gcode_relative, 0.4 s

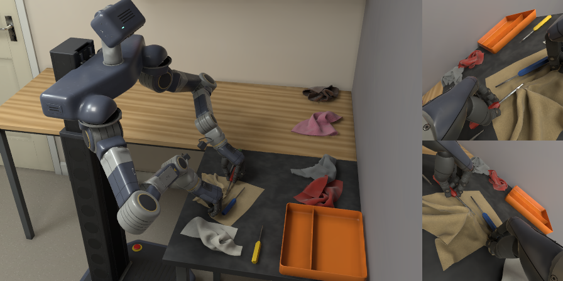R 377 -53 17, 1 10 -100, 96 27 3, 0, tips 22 49 122, 22 62 128, 5 38 120, -12 47 121, -28 49 109. L 406 125 26, 3 -8 -100, -99 12 -4, 10, tips 15 -30 125, 22 -55 127, 6 -55 126, -13 -54 121, -28 -49 110. Base. Camera 761 -1295 1129, -25 81 -54, 96 29 -1

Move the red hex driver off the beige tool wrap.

T2 G91 G1 X4.9 Y40.5 Z1.1 A0.0 B0.0 C0.0 S0.0
